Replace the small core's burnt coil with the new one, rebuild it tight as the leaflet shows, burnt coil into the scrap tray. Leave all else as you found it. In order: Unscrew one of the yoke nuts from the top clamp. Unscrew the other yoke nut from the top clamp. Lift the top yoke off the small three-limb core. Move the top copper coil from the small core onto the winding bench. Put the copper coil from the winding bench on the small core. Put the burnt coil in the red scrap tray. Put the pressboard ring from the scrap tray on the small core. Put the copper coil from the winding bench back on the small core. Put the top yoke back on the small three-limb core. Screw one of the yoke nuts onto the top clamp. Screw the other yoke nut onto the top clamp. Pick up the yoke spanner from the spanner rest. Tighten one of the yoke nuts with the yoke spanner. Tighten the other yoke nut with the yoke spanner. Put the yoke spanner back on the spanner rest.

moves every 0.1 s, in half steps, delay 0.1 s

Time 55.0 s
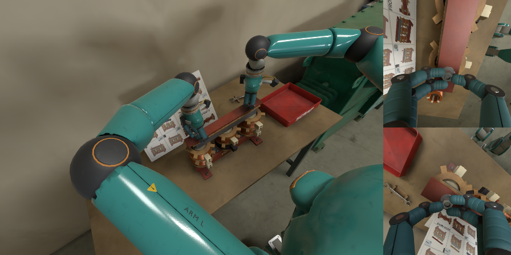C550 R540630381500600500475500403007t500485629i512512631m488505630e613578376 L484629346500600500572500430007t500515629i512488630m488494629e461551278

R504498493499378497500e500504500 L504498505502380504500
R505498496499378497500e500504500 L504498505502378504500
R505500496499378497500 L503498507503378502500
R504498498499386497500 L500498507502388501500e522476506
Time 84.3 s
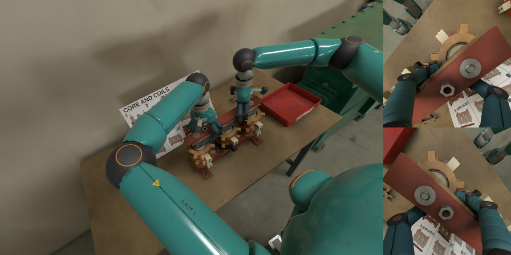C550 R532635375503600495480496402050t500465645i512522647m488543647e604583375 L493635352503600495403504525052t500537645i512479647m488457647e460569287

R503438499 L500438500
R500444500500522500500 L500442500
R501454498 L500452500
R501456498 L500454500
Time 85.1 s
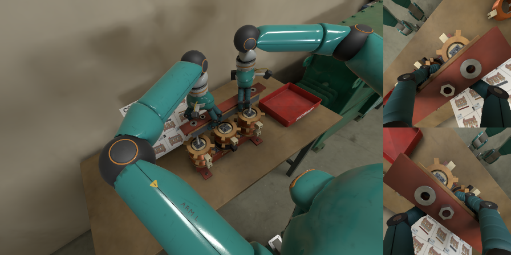C550 R532619376503600495478496402051t500465645i512522647m488543647e603575374 L493619352503600496404504526052t500537645i512479647m488457647e462561285

Le503492499
L502486497500474500500
L502486497e503492499
Le501494498
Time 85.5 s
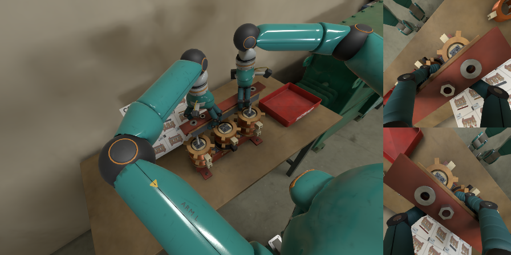C550 R532619376503600495479496402051t500465645i512522647m488543647e603574374 L493618352503600496403504524052t500537645i512479647m488457647e462561285

Le501494498
R502486497 Le503492499
R505486491 L503484495
R517486473 L516486474e494488487
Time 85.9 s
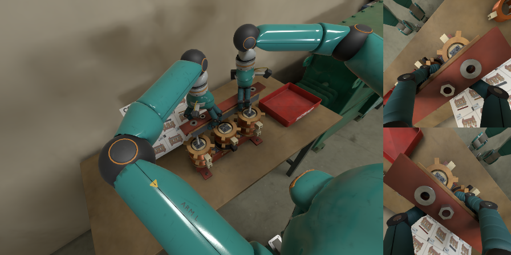C550 R532619376503600495479496402051t500465645i512522647m488543647e603575374 L493618352503600496403504525052t500537645i512479647m488457647e462561285

R531488449 L530486451e485484474
R542486432 L542484432500472500500e480480464
R547486423e542492504 L546484425e482478463
R547488423e538492502 L544486424e483478466
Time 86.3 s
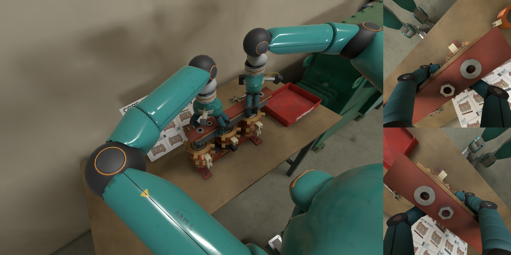C550 R539619365503600495479496402051t500465645i512522647m488543647e608574375 L499618341503600496403504523053t500537645i512479647m488457647e459559281

R545494427500522500500e534492502 L543492430e488480469
R540504435e528496503 L539502437e490488478
R534512444e522502502 L532510444e491492485
R527524456e517510503 L524524456e492502490
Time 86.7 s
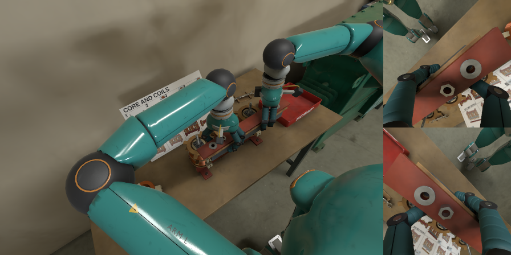C550 R548621350503600495479496402051t500465645i512522647m488543647e615574375 L508620327503600496403504524053t500537645i512479647m488457647e456557275

R521534466e515514502 L520534468e493508496
R515550476500522500500e511522502 L514550478e493518503
R509558485e508530502 L509558485501476498500e496524507
R505568491e505538503 L502568492e495532511
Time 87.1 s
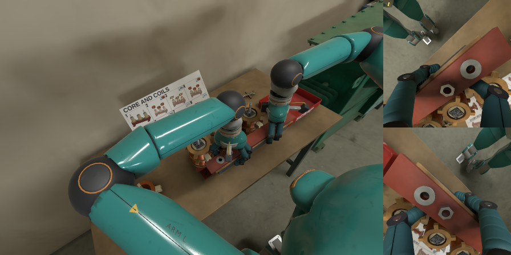C550 R551631344503600495479496402051t500465645i512522647m488543647e617579376 L512630321503600495403504524053t500537645i512479647m488456647e455560275

R500572496500520500500e503538502 L500572496e498536515
R499574497e502540501 L499574497e500540516
R501572498e503542499 L501572498e501540517
R501572498e502544497 L501572498e504542517
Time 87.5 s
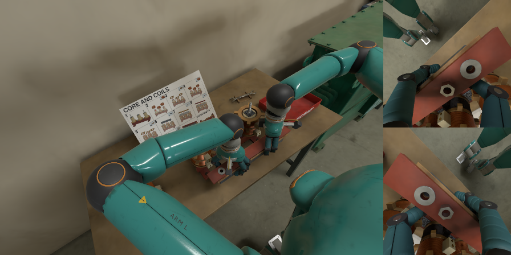C550 R552651343503600495479496402051t500465645i512522647m488543647e617589376 L512650320503600495403504524053t500537645i512479647m488457647e454569278

R499574497e500544496 L501572498e504544517
R498574499e501542494 L499572497e505546515
R499572497e500544493 L499572497e506548513
R499558497e500536493 L501558498e507540511
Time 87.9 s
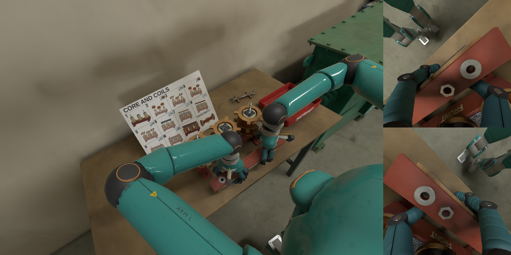C550 R552670343504600495479496402051t500465645i512522647m488543647e617600376 L512669320503600495403504523053t500537645i512479647m488457647e455580282

R501544498e501528494 L501542498e506532509
R501524498e503518495 L501522498e504522505
R499510497e502510497 L501510498e503512502
R499504497e502506497 L500504500e502508501
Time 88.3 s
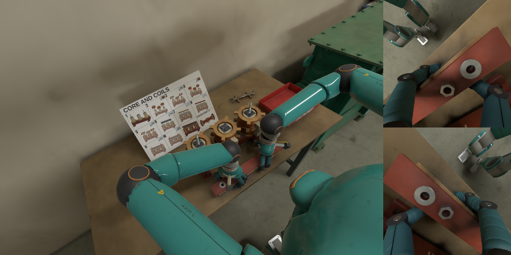C550 R552681344504600495479496402051t500465645i512522647m488543647e616607374 L512681320503600495403504523053t500537645i512479647m488457647e456588284

R499502497e502506497 L501502498500474500500e502508501
R501498498499522502500e503504499 L500498500
hold
hold
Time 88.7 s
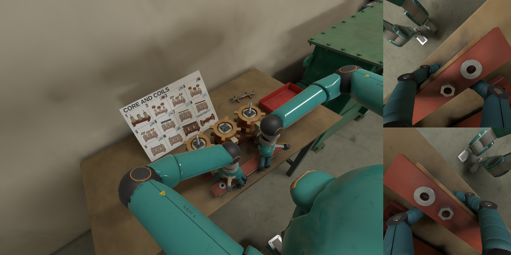C550 R552683343503600495479496402051t500465645i512522647m488543647e616608374 L512682320503600496403504523053t500537645i512479647m488457647e456590284

hold
R499512497500510500500t500528491i500479492m500477496 L501510498500496500500t500471492i500521492m500524496
R499510497500504500500t500510498i500493498m500492499 L500510500500502500500t500490499i500508498m500508500
R499506497500502500500t500499500i500501500m500501500 L500506500498500499500t500501500i500499500m500498500
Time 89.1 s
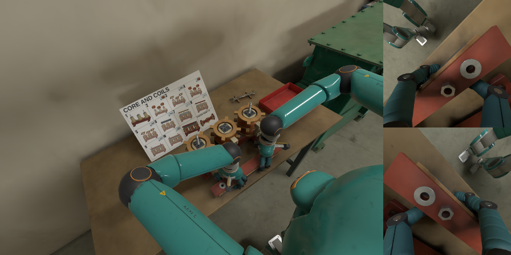C550 R552683343503600496482496402050t500465645i512522647m488542646e616608374 L512682320502600496404503528051t500537645i512479647m488458646e456590284

R500502500500502500500t500498500i500503500m500504500 L500502500498500499500t500503500i500498500m500496500
R500498500500502500500t500497500i500504500m500505500 L498498499t500504500i500497500m500495500e500492500
R501490498t500496500i500504500m500505500 L499490497t500505500i500496500m500495500
R503468499t500487500i500521499m500513500 L499468497t500512500i500479499m500487500
